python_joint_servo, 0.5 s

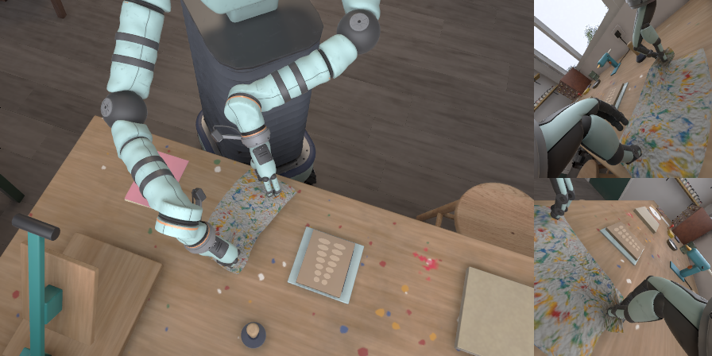R joints 44 42 -15 68 87 -88 -7, 590 -335 30, -13 -11 -99, 75 64 -17, 0, tips 22 35 105, 14 42 105, 4 36 103. L joints 87 -5 -89 68 63 -100 137, 473 -177 42, 14 1 -99, -99 -7 -14, 36, tips 13 -15 104, 18 -64 105, 3 -64 106. Torso joints 218. Camera 888 -377 968, -41 20 -89, 42 91 1
right.servo_j([0.766, 0.740, -0.263, 1.190, 1.513, -1.531, -0.124])
right.gripper.move(0.000)
right.move_thumb(0.022, 0.035, 0.105)
right.move_index(0.014, 0.042, 0.105)
right.move_middle(0.004, 0.036, 0.103)
left.servo_j([1.517, -0.093, -1.551, 1.180, 1.101, -1.753, 2.388])
left.gripper.move(0.036)
left.move_thumb(0.013, -0.015, 0.104)
left.move_index(0.018, -0.064, 0.105)
left.move_middle(0.003, -0.064, 0.106)
torso.move(0.218)

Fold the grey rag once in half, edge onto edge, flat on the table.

right.move_thumb(0.015, 0.055, 0.097)
right.move_index(0.017, 0.029, 0.100)
left.servo_j([1.515, -0.085, -1.551, 1.173, 1.093, -1.736, 2.372])
left.gripper.move(0.037)
left.move_thumb(0.012, -0.014, 0.105)
left.move_index(0.017, -0.065, 0.105)
left.move_middle(0.003, -0.064, 0.105)
